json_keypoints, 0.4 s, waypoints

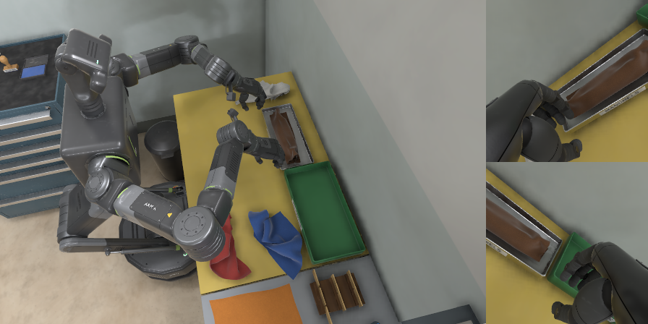R 513 -156 133, 0 0 -100, 100 0 0, 30, tips 15 24 125, 21 69 125, 4 69 125, -12 69 122, -28 71 109. L 522 80 132, 0 0 -100, -100 0 0, 29, tips 15 -25 124, 21 -69 125, 4 -69 125, -12 -69 122, -28 -71 109. Base. Camera 358 -688 1037, 7 51 -86, 97 -23 -6
{"right": {"points": [513.1, -155.9, 252.5, 487.7, -156.3, 132.6, 537.4, -156.2, 132.4], "thumb": [14.9, 24.4, 124.6], "index": [21.1, 69.0, 125.1], "middle": [3.7, 69.1, 125.2], "ring": [-12.3, 69.0, 121.9], "little": [-27.7, 71.0, 109.1]}, "left": {"points": [522.5, 79.9, 252.5, 497.5, 79.9, 132.5, 546.9, 79.9, 132.4], "thumb": [15.2, -24.7, 123.9], "index": [21.0, -69.0, 125.4], "middle": [3.9, -69.2, 125.3], "ring": [-12.2, -69.1, 121.9], "little": [-27.6, -71.1, 109.4]}, "base": [0.0, 0.0, 0.000]}

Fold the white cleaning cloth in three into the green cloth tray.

{"right": {"points": [513.0, -156.0, 252.6, 487.3, -156.4, 132.7, 537.6, -156.3, 132.5], "thumb": [14.8, 24.5, 124.6], "index": [21.1, 69.1, 125.0], "middle": [3.8, 69.2, 125.2], "ring": [-12.3, 69.1, 121.9], "little": [-27.7, 71.2, 109.1]}, "left": {"points": [526.1, 90.3, 252.5, 501.6, 90.3, 132.6, 549.9, 90.3, 132.4], "thumb": [15.2, -25.7, 123.9], "index": [21.0, -68.0, 125.4], "middle": [3.9, -68.2, 125.3], "ring": [-12.2, -68.1, 121.9], "little": [-27.6, -70.1, 109.4]}, "base": [-0.1, 0.0, 0.000]}
